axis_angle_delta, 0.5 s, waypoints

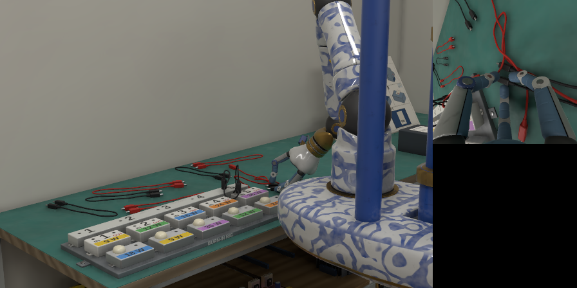R 435 -139 17, 63 25 -74, -68 -28 -68, 20, tips 0 -19 147, 15 8 146, -15 7 146. Base. Camera -800 1243 599, 71 -66 -24, -68 -73 -2

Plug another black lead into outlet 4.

position: 0.1 0.0 -0.5; rotation: 0.65 0.00 0.76 0.2; gripper: 0.9; thumb: 0.0 0.8 0.0; index: -0.2 -0.1 0.1; middle: 0.3 -0.1 0.1
base: 0.0 0.0 0.0
